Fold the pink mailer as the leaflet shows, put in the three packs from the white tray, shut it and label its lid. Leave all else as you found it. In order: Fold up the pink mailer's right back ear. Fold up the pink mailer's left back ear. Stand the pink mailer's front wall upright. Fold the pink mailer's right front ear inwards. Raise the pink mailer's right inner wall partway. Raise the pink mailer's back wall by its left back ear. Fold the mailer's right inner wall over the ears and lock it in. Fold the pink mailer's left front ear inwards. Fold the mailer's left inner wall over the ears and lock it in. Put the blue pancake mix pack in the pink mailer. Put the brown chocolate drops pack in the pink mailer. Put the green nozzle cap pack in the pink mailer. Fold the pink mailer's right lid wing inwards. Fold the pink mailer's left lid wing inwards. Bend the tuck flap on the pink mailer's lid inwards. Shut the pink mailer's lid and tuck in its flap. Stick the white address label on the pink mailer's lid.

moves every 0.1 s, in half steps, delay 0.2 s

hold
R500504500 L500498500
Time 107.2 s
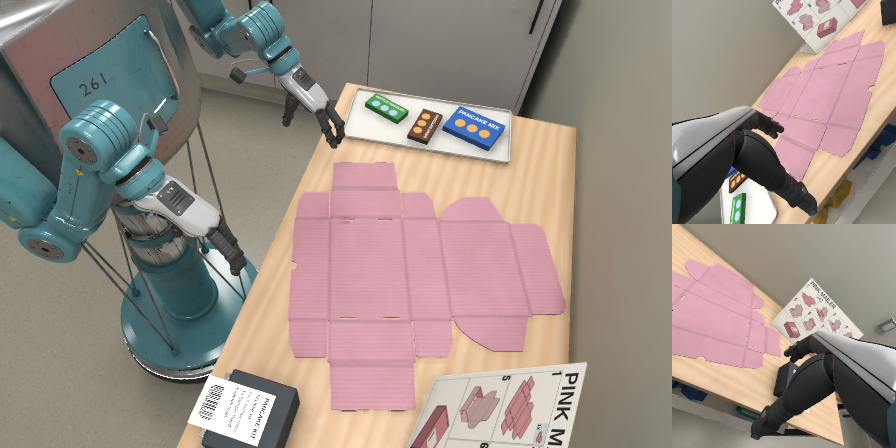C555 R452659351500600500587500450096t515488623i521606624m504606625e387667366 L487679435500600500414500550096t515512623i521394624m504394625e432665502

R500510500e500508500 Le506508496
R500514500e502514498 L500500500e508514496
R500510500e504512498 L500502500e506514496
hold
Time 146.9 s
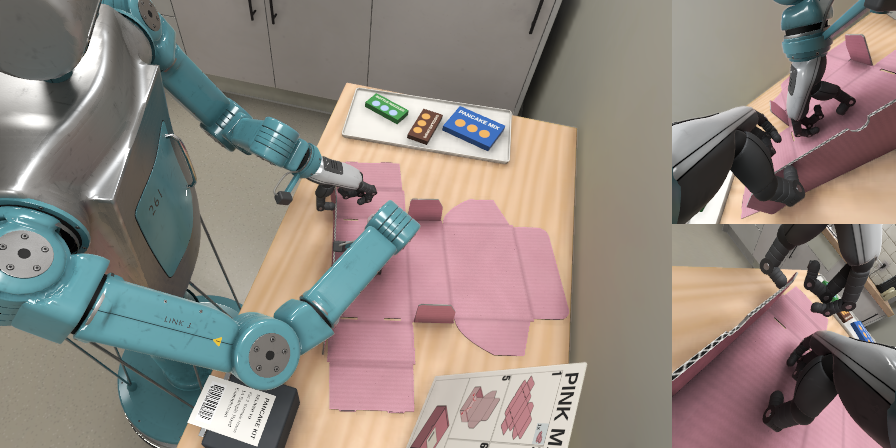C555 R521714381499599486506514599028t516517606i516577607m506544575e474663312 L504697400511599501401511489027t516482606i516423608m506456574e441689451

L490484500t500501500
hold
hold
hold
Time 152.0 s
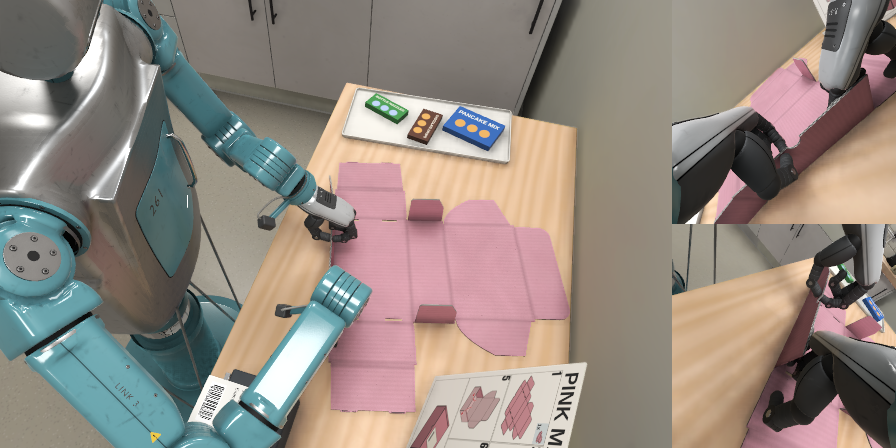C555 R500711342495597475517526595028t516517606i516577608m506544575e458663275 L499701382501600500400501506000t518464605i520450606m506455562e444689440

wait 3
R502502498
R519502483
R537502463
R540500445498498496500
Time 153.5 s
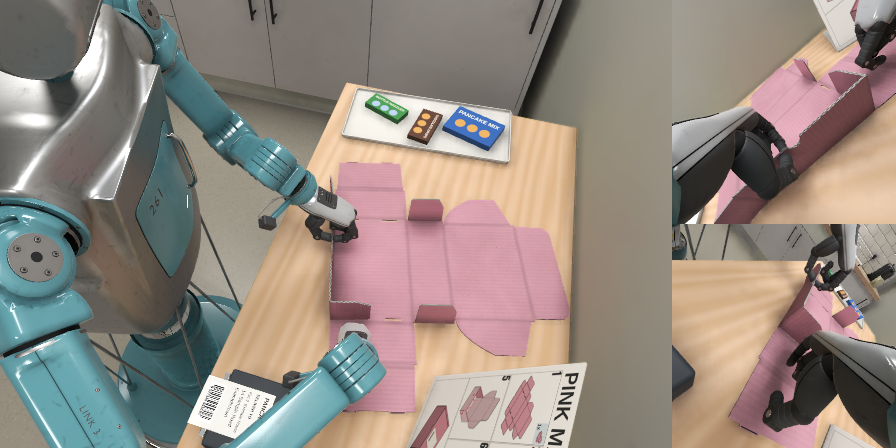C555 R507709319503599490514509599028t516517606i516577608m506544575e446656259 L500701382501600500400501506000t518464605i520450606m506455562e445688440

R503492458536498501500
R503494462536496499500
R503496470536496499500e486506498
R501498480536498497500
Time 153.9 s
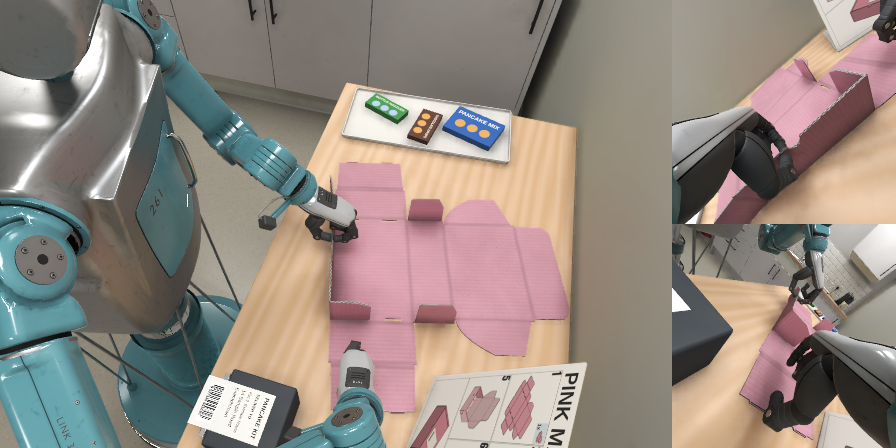C555 R507707312503599514512486598028t516517606i516577608m506544575e441656257 L500701382501600500400501506000t518464605i520450606m506455562e445688440

R500500488534500497500
R500502496520500497500
hold
R502502502500500500500
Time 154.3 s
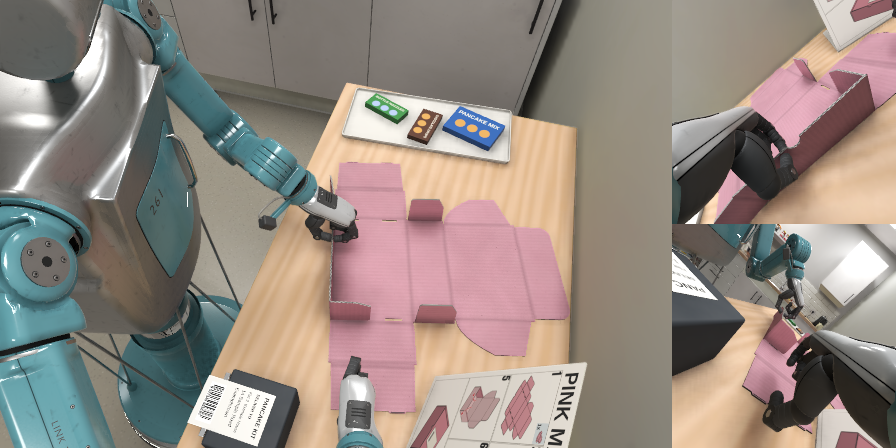C555 R508706308505591541510459591028t516517606i516577608m506544575e438659257 L500701382501600500400501506000t518464605i520450606m506455562e445688440

hold
hold
hold
hold
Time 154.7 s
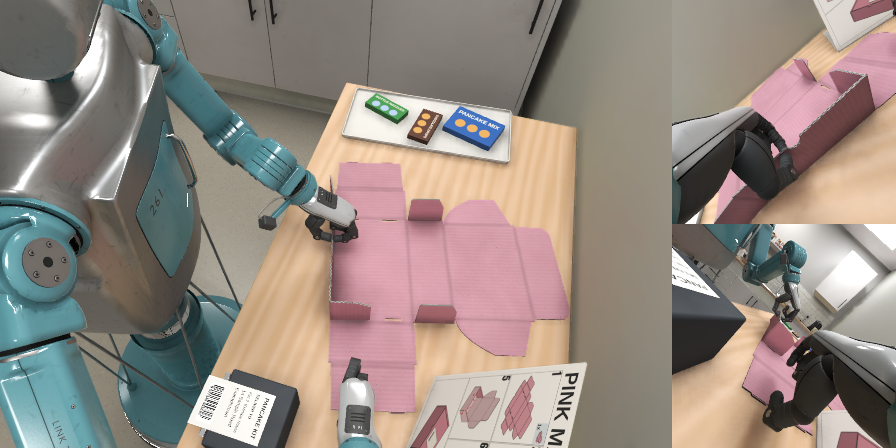C555 R508706309505591541510458590028t516517606i516577608m506544575e438659258 L500701382501600500400501506000t518464605i520450606m506455562e445688440

R500500498
hold
hold
R500502500
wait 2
L502488500
L506458498
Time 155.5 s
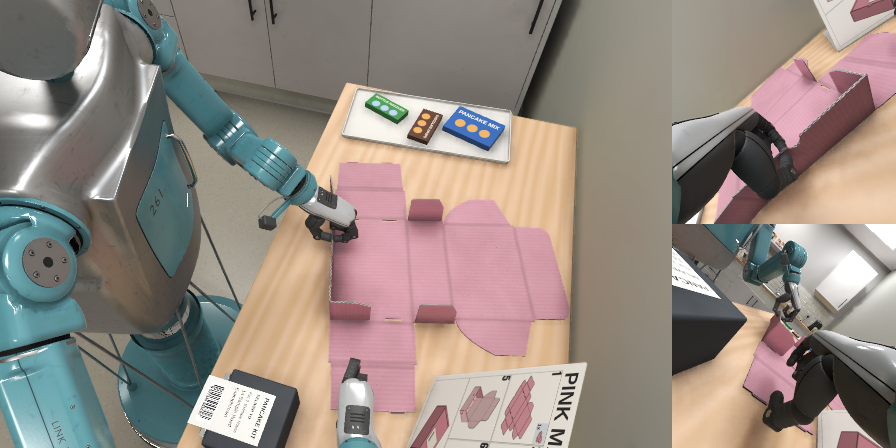C555 R507706308505591541510458590028t516517606i516577608m506544575e438659257 L500701382501600500400501506000t518464605i520450606m506455562e445688440

L512430498
R500500504 L510424500
R501500518 L508444500
R503500534 L504472500
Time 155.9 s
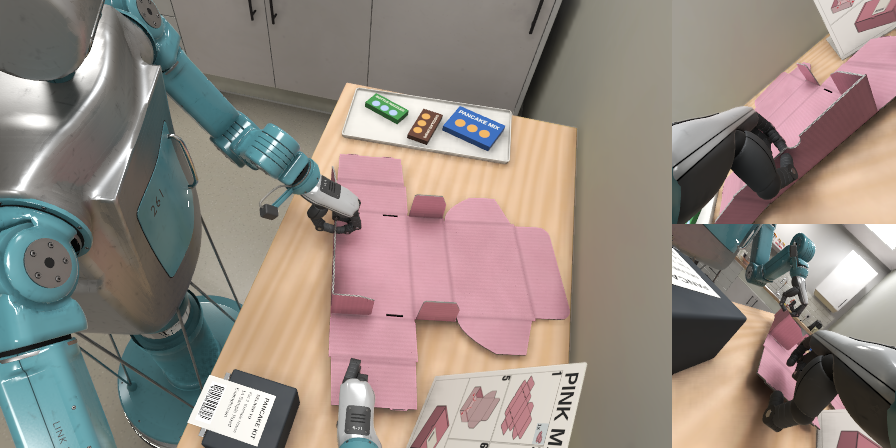C555 R508706309505591541510458590028t516517606i516577608m506544575e438659257 L502689382500600500400500506000t518464606i520450607m506455562e451685435

R503500542 L502490500
R501498542 L500500500
R503488532 L498518500
R505474520 L494538500
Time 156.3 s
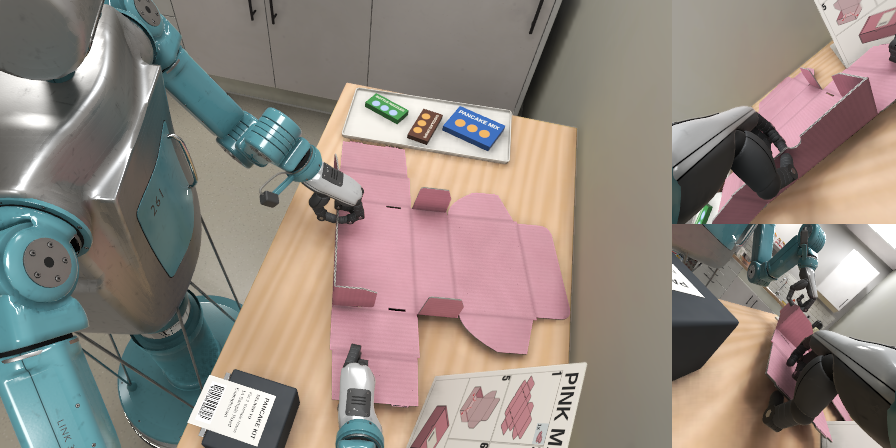C555 R508706317505591541510458590028t516517606i516577608m506544575e439661259 L502685381500600500400500506000t518464606i520450607m506455562e453684433

R513458522494500502500 L492556500
R521448531488500502500 L490566500e465518529
R529442541486500502500 L492558500t502482489i503515488e471514527
R532442549486500502500 L494542500
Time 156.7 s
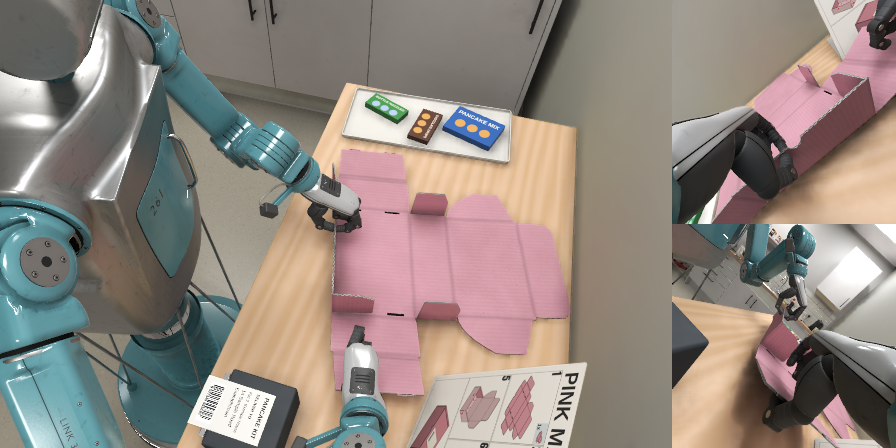C555 R511698321504593537510463592029t516517607i516577608m506544575e442658259 L501696382500600501400500506000t518464606i520450607m506455562e448687438

R534446557488500502500 L498528500
R534452563490500502500 L498520500
R532460565494502502500
R528466563496502500500t499500500e547488532
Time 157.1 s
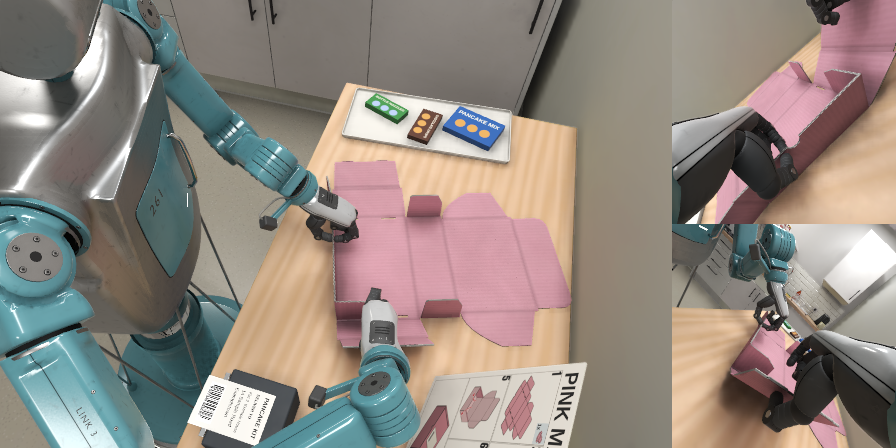C555 R517687333503596529511471595029t516517607i516577608m506544575e454655264 L500701382501600500400501506000t518464606i520450607m506455562e445688440

R518476561496504500500
R510484556496506500500
R506492556494506500500
R504496556492506502500 L500516500
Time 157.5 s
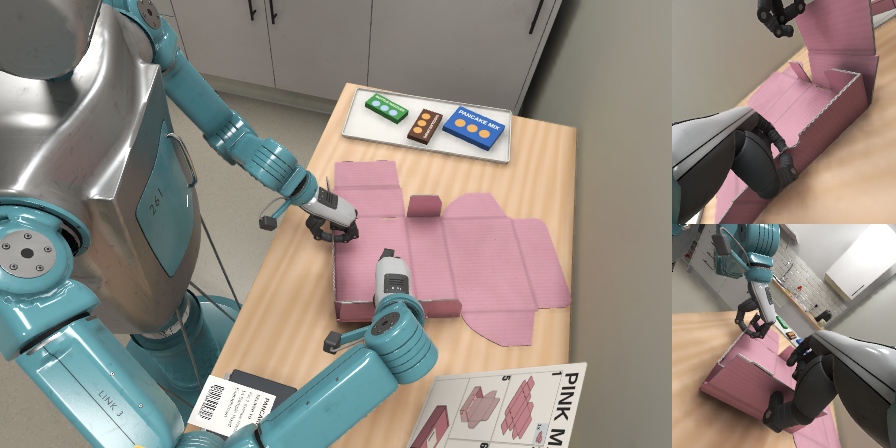C555 R521681346503597525514475596029t516517607i516577608m506544575e462654271 L500701382501600500400501506000t518464606i520450607m506455562e445688440

R504506556490504502500
R504516552488502502500
R504522550488500502500
R502528546488500504500t500501500
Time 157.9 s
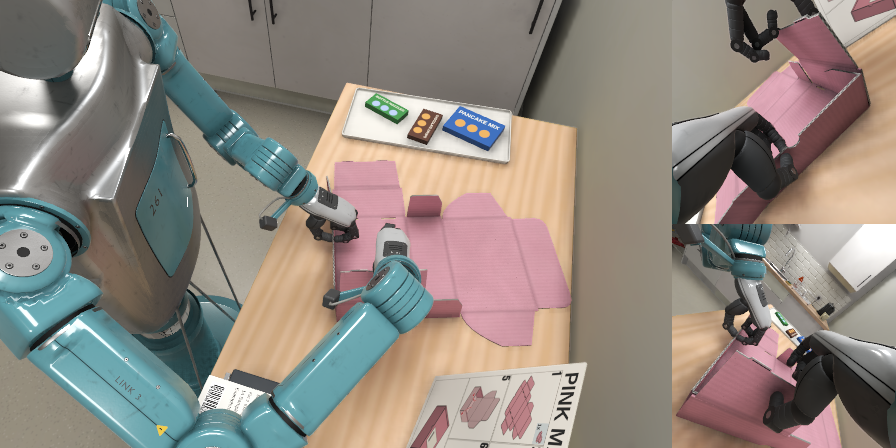C555 R522682357503598518517482597029t516516607i516577608m506544575e468654278 L500701382501600500400501506000t518464606i520450606m506455562e445688440

R503532540488500502500
R503530532490500502500
R501500516492498502500
R502466498492496502500t501501500
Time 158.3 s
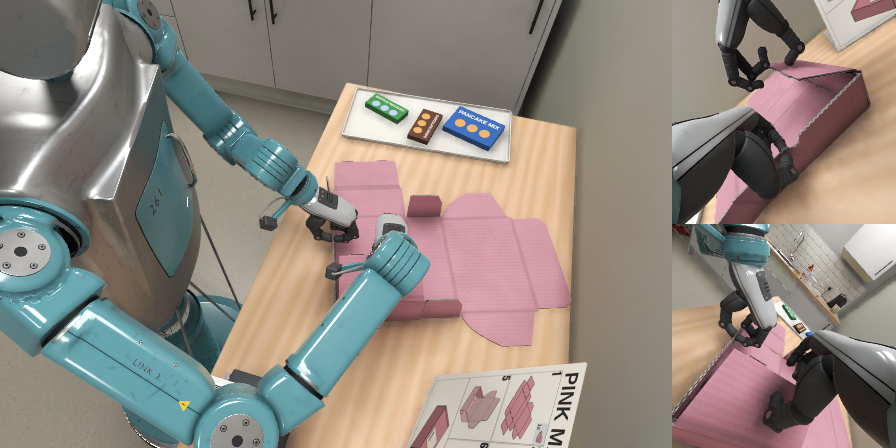C555 R522688365501600509517491598029t516517607i516577608m506544575e472654285 L500701382501600500400501506000t518464606i520450606m506455562e445688440

R500448490492496500500
R500448488494496502500
R500468492496496502500
R502488496
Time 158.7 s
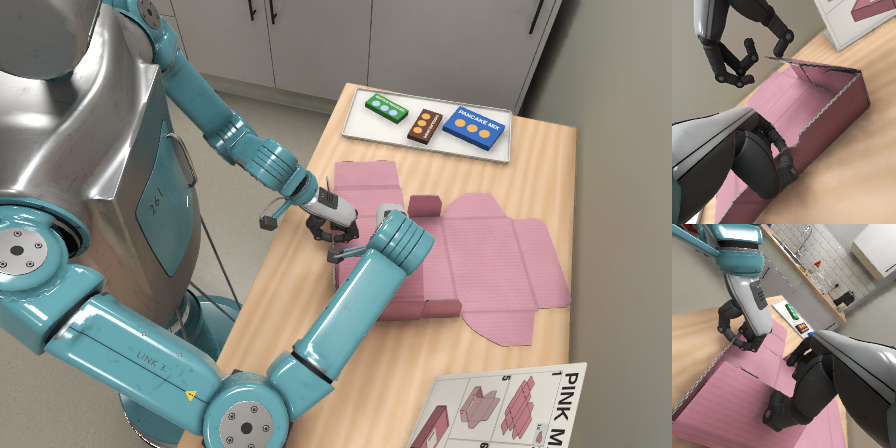C555 R521679364500600504514496599028t516517607i516577608m506544575e475649286 L500701382501600500400501506000t518464606i520450606m506455562e445688440

Rt500499500
hold
hold
L498512500t501491495i502508495
L498506500t500500499i500501500
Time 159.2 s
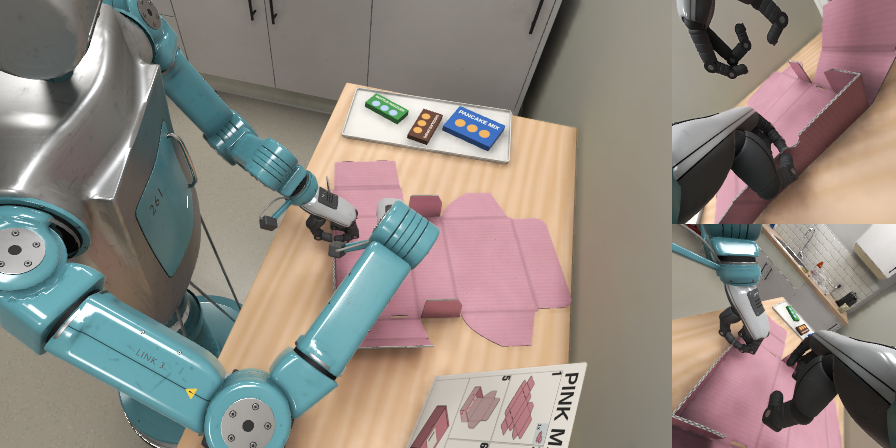C555 R522677363500600503513497599029t516517607i516577608m506544575e476648286 L500701382501600500400501506000t518464606i520450606m506455562e445688440

L498502500t500501500i500499500
L500492502500502502500t500502500
L508470508500508500500t500503500i500498500
L517452515502514498500t500503500i500497500
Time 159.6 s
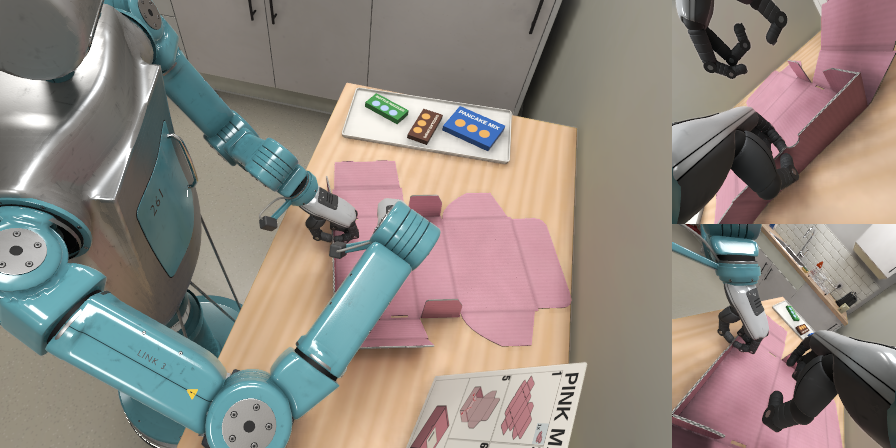C555 R522677363500600503513497599029t516517607i516577608m506544575e476648286 L500701382500600500400500507000t518466606i519449607m506455562e445688439

L527462525504524498500t499509501i498487501m500501504e545472542
L531482535506532498500t499509502i498486501m500501506e542468568
L531494541508536496500t499505501m500500507
L529496541508538496500t500499500m500500506
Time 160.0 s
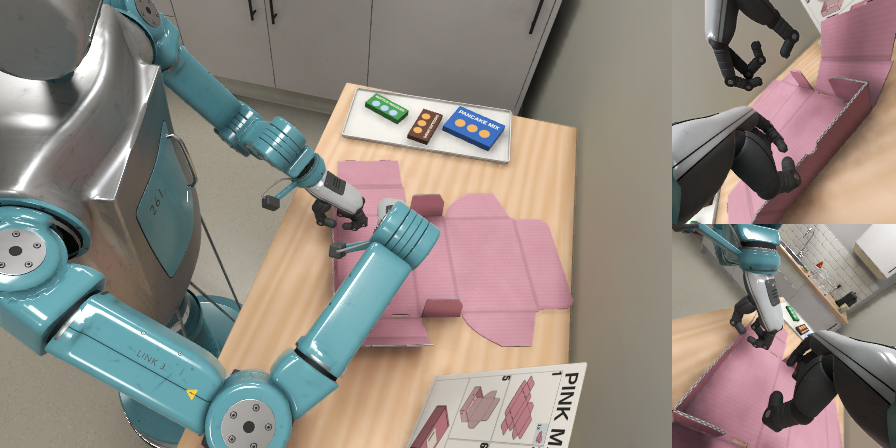C555 R522677363500600503513497599029t516517607i516577608m506544575e476648286 L505693387501600503403501523012t517474606i518438607m506456566e453683447

L529496541506540496500t500497499m500500506
R500506500 L533496541506538498500
R500532502494498500500 L533498539506538498500
R500562504490496502500 L535498535506538496500t500499500e505482536
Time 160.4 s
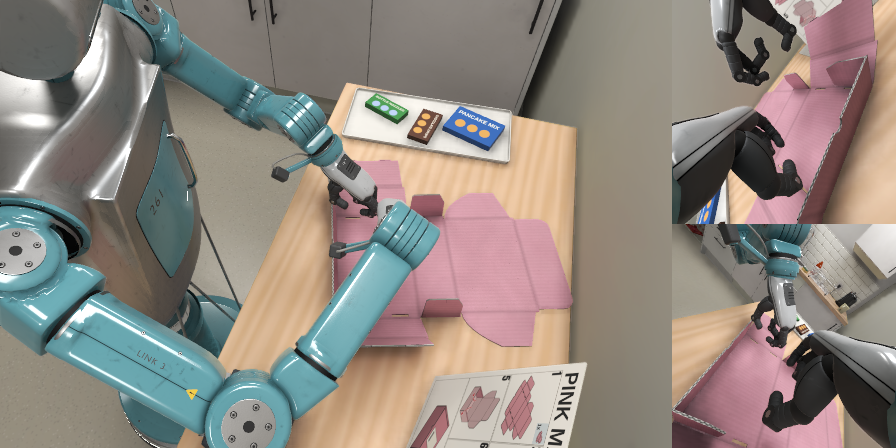C555 R522678363500600503513497599029t516517607i516577608m506544575e476648286 L511693396505600507413501549013t517473606i518434608m506456573e455678459

R502578506486494502500 L539500531506538496500
R502578506486494502500e501514520 L543502526504538496500
R500578504486494500500 L551502520504538496500
R500578504486494500500 L556504514502538496500
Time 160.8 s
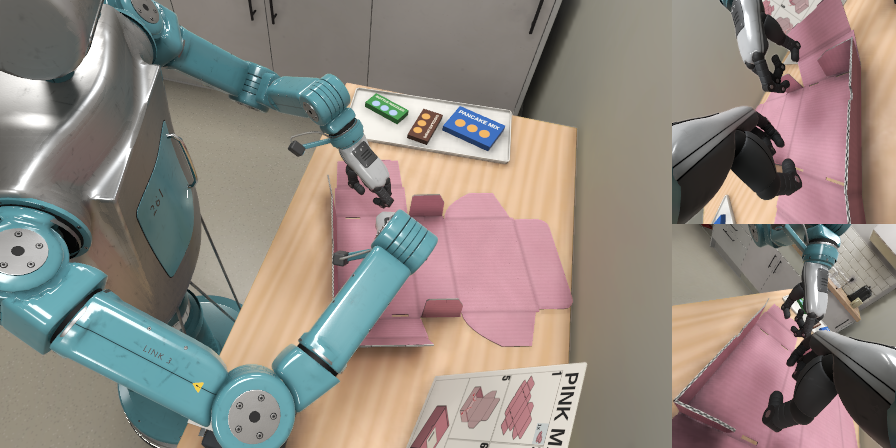C555 R522692364499600494509506599029t516517607i516577608m506544575e476652290 L520692402510599509430500572012t517472606i518434608m506456574e457674466

R500578504488494502500 L560504508502538496500
R502574504488494502500 L564504506502540496500
R502562504490496500500 L564504506502540496500
R500548502 L562506508502538496500
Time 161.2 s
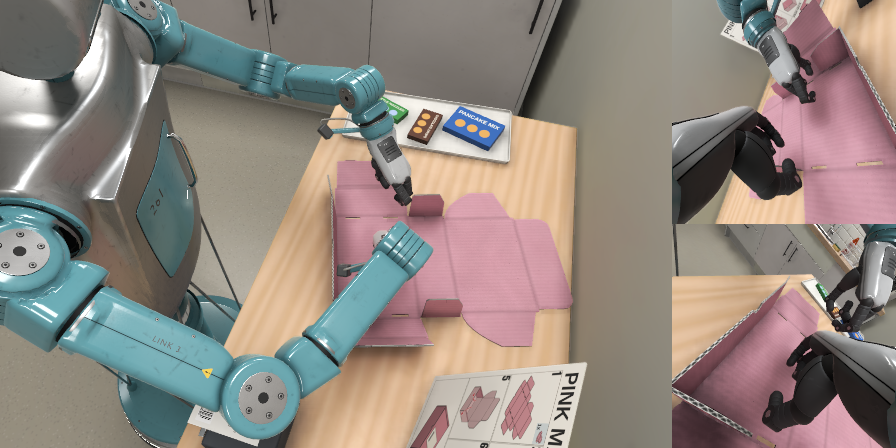C555 R522708364499599485505515599029t516517607i516577608m506544575e476656296 L533693404515599507453500588012t517472606i518434608m506456574e464667466

R500536498 L562506506500538496500
R500528494500498500500 L562508506502538496500
R498526492 L558516506502536496500
L550526506502530496500
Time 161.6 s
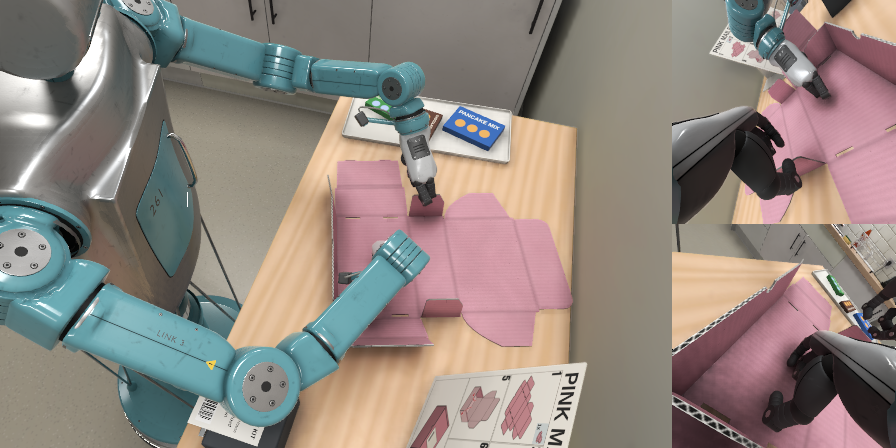C555 R522715365500599484504516599028t516517607i517576605m506544575e475658299 L546694406519598503480501598012t517472606i518434608m506456574e473659460

Ri499502504 L530538503500518498500
Ri499503505 L510542502
L502528502
Ri499504506
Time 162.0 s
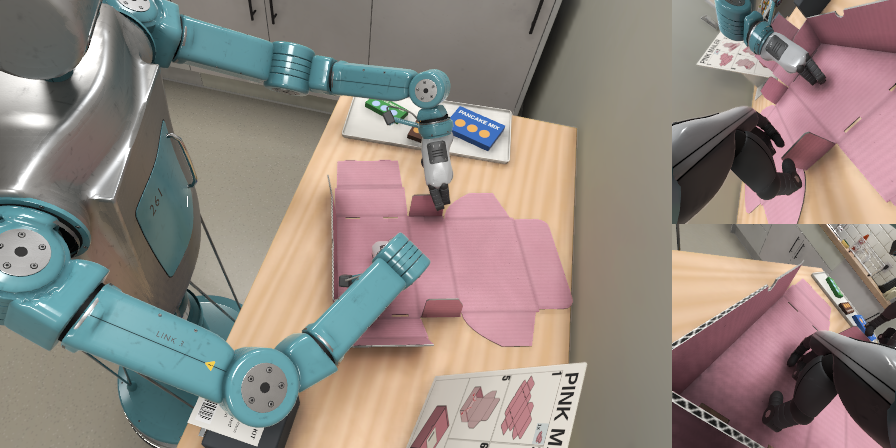C555 R522715365500599485503515599027t516517607i517575605m506544575e475658298 L552701406520598500494501600012t517472606i518434608m506456574e478656452

Ri499505506
L502502500
Ri499506506
R498524490 L504502500t500495500i500505500
Ri498507505 L508502500502502500500
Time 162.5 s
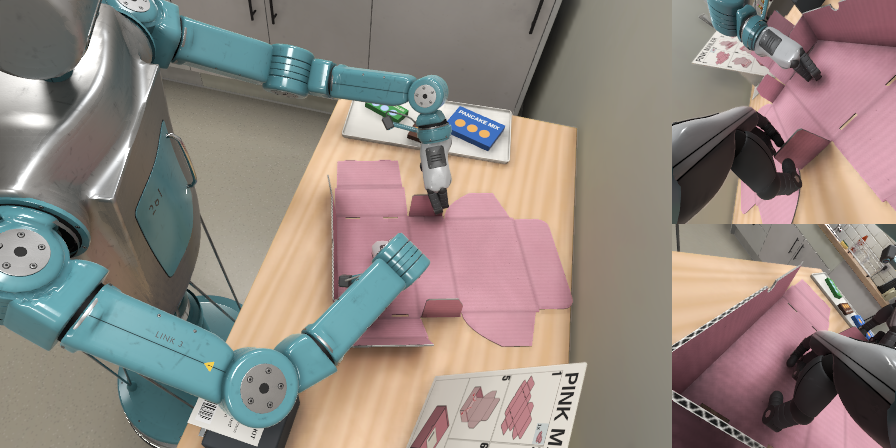C555 R522715365500599486503514599027t516517607i517575607m506544575e475658298 L552702406521598501494500600012t517472606i518434608m506456574e477656452

L510500500
Ri498508505 Li500505500
Lt500499500i500505500
Ri498508505 Lt500499500i500505500
